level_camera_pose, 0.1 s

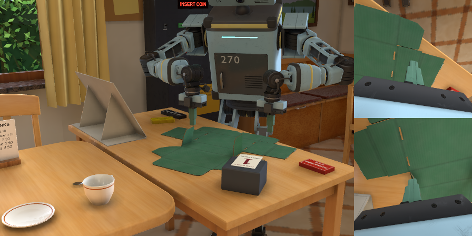R 61 451 1616, 1 100 0, 83 -1 -56, 0. L 379 470 1566, -1 100 -1, 83 0 -56, 0. Base. Camera 541, 0 26 97, 100 1 0
R515613654501600500583499444000 L595618641499600499583500444000 B500500500

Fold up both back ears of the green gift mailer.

R515611669501600500583499444000 L605622647499600499583500444001
